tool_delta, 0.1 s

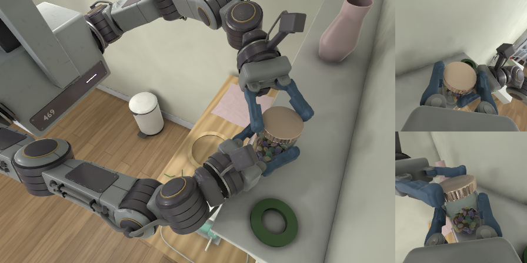R 106 315 194, 81 0 58, 58 0 -81, 60. L 110 268 203, 23 26 -94, -97 0 -24, 60. Base. Camera 1787, -5 83 56, 100 6 0

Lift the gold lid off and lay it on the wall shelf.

R500499501500500500491 L500503499545500488491 B500500500
